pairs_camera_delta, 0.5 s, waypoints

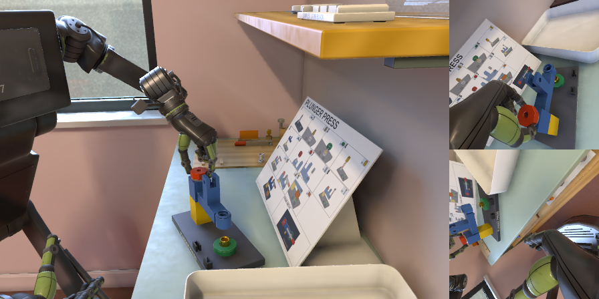R -258 197 613, 5 -52 85, 47 77 44, 96, tips 15 -12 123, 21 106 124, 4 106 125, -13 107 122, -28 104 102. L -60 50 836, 2 93 37, -92 -13 38, 22, tips 15 -21 124, 15 -73 126, 6 -44 74, -10 -40 66, -21 -39 60. Base. Camera 504, -3 -93 -37

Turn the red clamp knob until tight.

R: position x=+0 y=+0 z=+0 rotation rx=-0.1 ry=+0.0 rz=+0.0 | L: position x=+0 y=+1 z=+1 rotation rx=+0.6 ry=+13.3 rz=+5.5 grip=-18 thumb thumb_x=+2 thumb_y=-26 thumb_z=-7 index index_x=+3 index_y=+26 index_z=-8 middle middle_x=+0 middle_y=+0 middle_z=-3 ring ring_x=+0 ring_y=+0 ring_z=-3 little little_x=+0 little_y=+0 little_z=-3 | base forward=+0 left=+0 turn_left=+0.0
